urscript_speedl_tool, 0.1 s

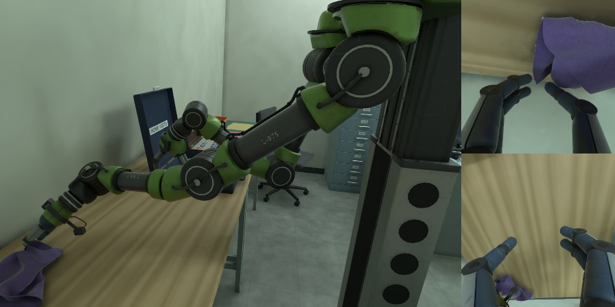R -187 388 906, -7 100 -2, 96 6 -28, 69, tips 0 -43 145, 12 43 146, -12 44 147. L -518 489 679, -70 71 6, -8 -1 -100, 20, tips 0 19 146, 12 -18 147, -12 -18 146. Base. Camera 1356, 1 31 95, 100 -5 0

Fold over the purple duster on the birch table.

speedl(in_tool([0.000, 0.000, 0.000, 0.00, 0.00, 0.00]), a=5) # right
rq_move(114) # right
set_thumb([0.000, 0.000, 0.000]) # right
set_index([0.000, 0.000, 0.000]) # right
set_middle([0.000, 0.000, 0.000]) # right
speedl(in_tool([0.026, 0.001, 0.025, 0.00, 0.00, 0.00]), a=5) # left
rq_move(214) # left
set_thumb([0.000, 0.000, 0.000]) # left
set_index([0.000, 0.000, 0.000]) # left
set_middle([0.000, 0.000, 0.000]) # left
set_base([0.000, 0.000, 0.00])
